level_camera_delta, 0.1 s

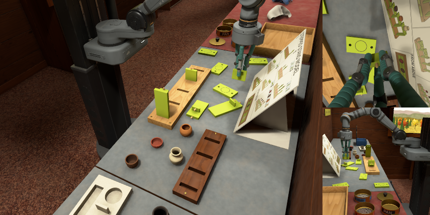R 294 555 859, 1 100 -1, 100 -1 2, 19. Base. Camera 684, -4 65 76, 100 7 0

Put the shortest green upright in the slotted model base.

R500501499500500500494 B500554499
